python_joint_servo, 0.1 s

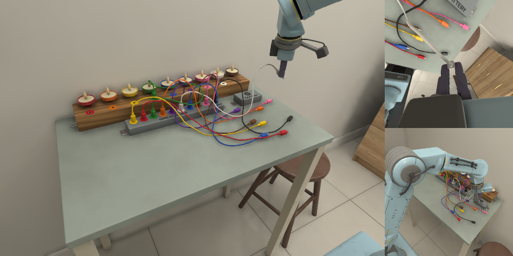R joints 2 24 -13 92 -23 67 -74, 574 -141 956, 10 -20 -97, 68 -70 21, 11. Torso joints 374. Base. Camera 91 419 1244, 71 -38 -60, -45 -89 2
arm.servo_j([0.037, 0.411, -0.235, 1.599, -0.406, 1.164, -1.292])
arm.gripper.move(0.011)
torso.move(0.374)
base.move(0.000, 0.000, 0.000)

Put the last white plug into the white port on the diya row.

arm.servo_j([0.086, 0.470, -0.180, 1.483, -0.204, 1.104, -1.214])
arm.gripper.move(0.000)
